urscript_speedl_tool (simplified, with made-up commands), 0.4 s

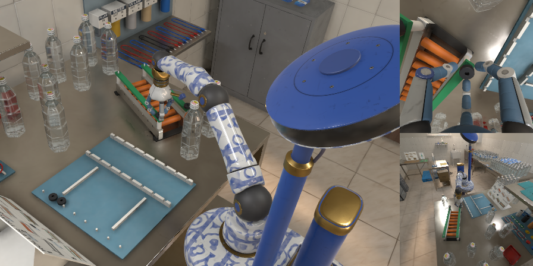R -67 1064 1315, 0 100 1, -75 0 -66, 39, tips 0 -28 146, 24 13 146, -23 14 147. Base. Camera 1200, 6 66 75, 100 -9 0

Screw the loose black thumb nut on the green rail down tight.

speedl(in_tool([-0.001, 0.000, 0.000, -0.01, -0.01, -0.84]), a=5)
rq_move(186)
set_thumb([0.000, 0.000, 0.000])
set_index([0.000, 0.000, 0.000])
set_middle([0.000, 0.000, 0.000])
set_base([0.000, 0.000, 0.000])
